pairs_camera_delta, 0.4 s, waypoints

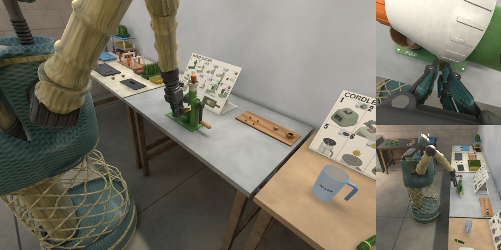R -50 -68 981, 14 72 68, 68 43 -59, 9. Base. Camera 586, 3 -83 -56

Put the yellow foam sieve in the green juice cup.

position x=+1 y=-1 z=+0 rotation rx=+0.5 ry=-0.1 rz=+0.1 grip=+20 | base forward=+0 left=+0 turn_left=+0.0
